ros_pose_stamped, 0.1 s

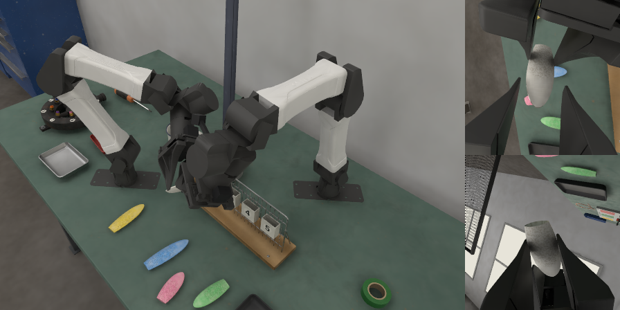R 229 -101 1020, 91 17 -37, -35 80 -49, 33. L 251 -64 1057, -4 -52 -85, -40 79 -46, 51. Camera 774 58 1633, -73 -4 -68, -7 100 1
right_pose: {position: {x: 0.2288, y: -0.1015, z: 1.0205}, orientation: {x: -0.299, y: 0.771, z: -0.104, w: 0.553}}
right_gripper: {position: 0.0334}
left_pose: {position: {x: 0.2509, y: -0.0643, z: 1.0573}, orientation: {x: 0.193, y: -0.943, z: 0.261, w: 0.076}}
left_gripper: {position: 0.0510}

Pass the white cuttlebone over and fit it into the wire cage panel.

right_pose: {position: {x: 0.2288, y: -0.1016, z: 1.0204}, orientation: {x: -0.299, y: 0.771, z: -0.104, w: 0.552}}
right_gripper: {position: 0.0324}
left_pose: {position: {x: 0.2525, y: -0.0665, z: 1.0567}, orientation: {x: 0.194, y: -0.942, z: 0.266, w: 0.074}}
left_gripper: {position: 0.0515}
